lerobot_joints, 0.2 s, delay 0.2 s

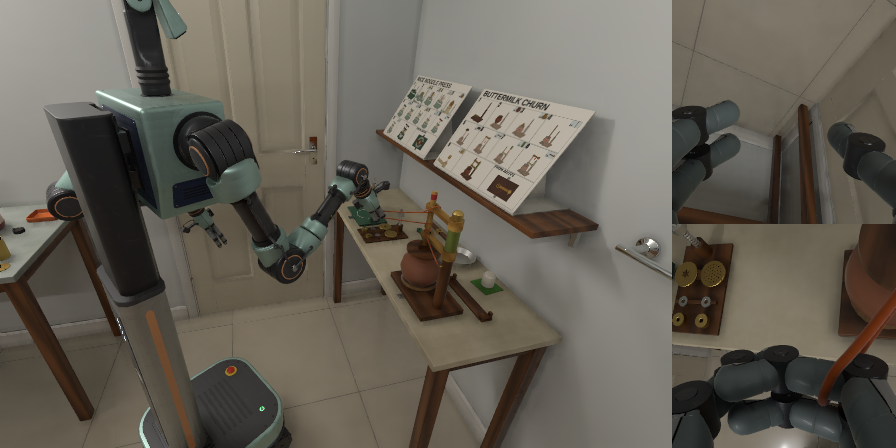R joints 14 6 114 4 -91 117, 582 -265 237, 59 -2 -80, -35 -91 -23, 0, tips 0 -6 142, 12 -20 106, -12 -20 110. L joints -51 10 136 6 -63 -87, 242 249 61, 37 -4 -93, 9 100 -1, 54, tips 0 36 146, 12 -35 146, -12 -35 147. Torso joints 770. Base. Camera -237 -863 758, 63 61 -48, 71 -71 3
{"right_j1.pos": 13.8, "right_j2.pos": 5.9, "right_j3.pos": 114.1, "right_j4.pos": 4.3, "right_j5.pos": -91.4, "right_j6.pos": 117.1, "right_grip.pos": 0, "right_thumb_x.pos": 0.0, "right_thumb_y.pos": -6.4, "right_thumb_z.pos": 142.4, "right_index_x.pos": 11.5, "right_index_y.pos": -20.4, "right_index_z.pos": 106.3, "right_middle_x.pos": -11.5, "right_middle_y.pos": -19.6, "right_middle_z.pos": 109.9, "left_j1.pos": -50.7, "left_j2.pos": 10.2, "left_j3.pos": 136.0, "left_j4.pos": 5.9, "left_j5.pos": -63.0, "left_j6.pos": -87.4, "left_grip.pos": 43, "left_thumb_x.pos": 0.0, "left_thumb_y.pos": 36.1, "left_thumb_z.pos": 145.7, "left_index_x.pos": 11.5, "left_index_y.pos": -34.8, "left_index_z.pos": 146.3, "left_middle_x.pos": -11.5, "left_middle_y.pos": -35.3, "left_middle_z.pos": 146.9, "t1.pos": 769.7, "forward.pos": 0.0, "left.pos": 0.0, "turn_left.pos": 0.0}

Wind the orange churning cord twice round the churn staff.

{"right_j1.pos": 22.1, "right_j2.pos": 1.3, "right_j3.pos": 101.5, "right_j4.pos": 11.5, "right_j5.pos": -89.8, "right_j6.pos": 122.7, "right_grip.pos": 0, "right_thumb_x.pos": 0.0, "right_thumb_y.pos": 1.2, "right_thumb_z.pos": 135.9, "right_index_x.pos": 11.5, "right_index_y.pos": -21.3, "right_index_z.pos": 106.6, "right_middle_x.pos": -11.5, "right_middle_y.pos": -19.9, "right_middle_z.pos": 110.1, "left_j1.pos": -50.7, "left_j2.pos": 10.3, "left_j3.pos": 136.0, "left_j4.pos": 5.9, "left_j5.pos": -63.0, "left_j6.pos": -87.4, "left_grip.pos": 43, "left_thumb_x.pos": 0.0, "left_thumb_y.pos": 36.0, "left_thumb_z.pos": 145.8, "left_index_x.pos": 11.5, "left_index_y.pos": -35.1, "left_index_z.pos": 146.3, "left_middle_x.pos": -11.5, "left_middle_y.pos": -35.2, "left_middle_z.pos": 147.0, "t1.pos": 769.7, "forward.pos": -0.1, "left.pos": 0.1, "turn_left.pos": 0.0}
